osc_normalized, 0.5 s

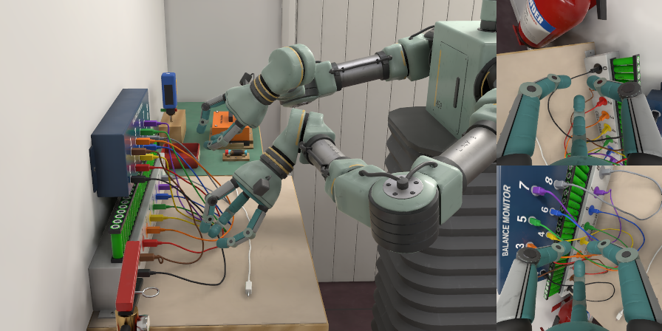R 604 7 232, 70 -24 -67, -63 24 -74, 27, tips 0 -22 147, 18 11 147, -18 11 147. L 588 259 139, 67 27 -69, 63 28 72, 27, tips 0 21 147, 19 -11 147, -19 -11 146. Base. Camera 549 1194 635, -2 -93 -37, -100 2 0

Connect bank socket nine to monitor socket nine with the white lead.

[-0.142, -0.635, -0.267, 0.027, 0.051, -0.467, 0.62, 0.000, 0.000, 0.000, 0.000, 0.000, 0.000, 0.000, 0.000, 0.000, -0.152, -0.057, -0.055, -0.029, 0.049, 0.495, 0.62, 0.000, 0.000, 0.000, 0.000, 0.000, 0.000, 0.000, 0.000, 0.000, 0.000, 0.000, 0.000]
